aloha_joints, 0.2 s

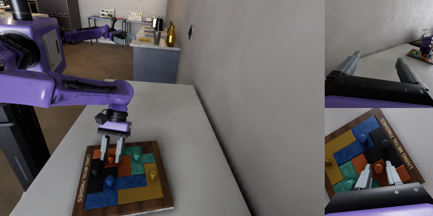R joints 142 76 18 124 36 116 117, 351 -441 43, -19 -46 -87, -93 38 0, 38. L joints 138 111 48 128 -28 -39 121, 474 267 288, 63 -78 -7, -78 -61 -15, 94. Torso joints 746. Base. Camera 373 -857 482, 27 82 -51, 96 -26 9
[2.408, 1.938, 0.835, 2.235, -0.489, -0.673, 2.118, 1.00, 2.486, 1.334, 0.314, 2.168, 0.634, 2.021, 2.040, 0.40, 0.746, 0.000, 0.000, 0.000]

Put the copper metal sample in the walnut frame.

[2.409, 1.938, 0.835, 2.235, -0.488, -0.673, 2.118, 1.00, 2.486, 1.333, 0.315, 2.167, 0.637, 2.022, 2.036, 0.40, 0.746, 0.000, 0.000, 0.000]
